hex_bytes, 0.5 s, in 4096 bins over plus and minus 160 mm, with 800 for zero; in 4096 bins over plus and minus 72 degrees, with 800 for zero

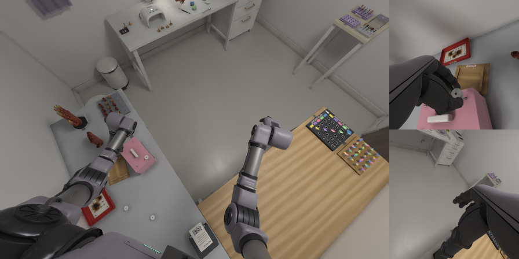R 337 737 279, 0 100 0, 38 0 93, 96, tips 15 -12 123, 26 105 124, 5 106 125, -16 106 122, -40 102 103. L -444 888 229, 1 100 1, 44 -1 90, 16, tips 15 -29 124, 22 -60 126, 5 -59 125, -12 -43 55, -28 -40 51. Base. Camera 1052, 0 93 36, 100 0 0

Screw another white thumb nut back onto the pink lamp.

8008008008008008000008008008008008008008008008008008008008008008007FC7F493681A8647FFFC57F38028038008008008007F980D800800800800800800800800800
